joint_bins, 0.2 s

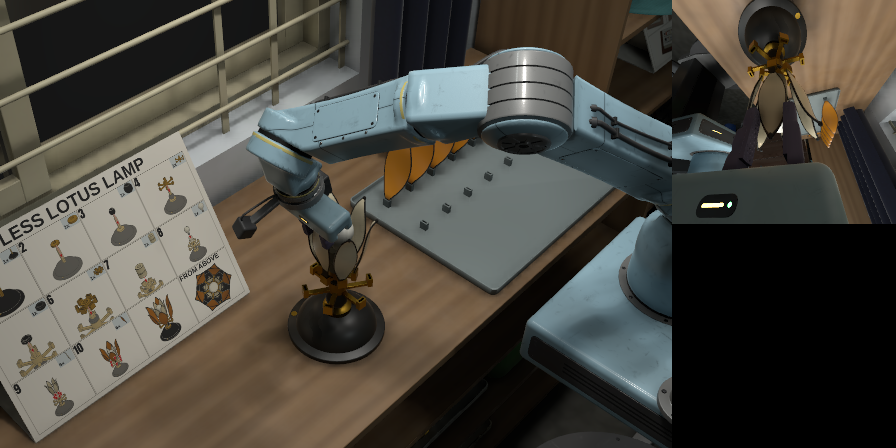R joints -69 51 -43 88 1 72 96, 478 347 241, 2 -27 -96, 100 -4 3, 27. Torso joints 532. Base. Camera -202 1042 1139, 50 -55 -67, -73 -69 2

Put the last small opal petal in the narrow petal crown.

128 129 129 129 129 126 129 0 128 128 128 128
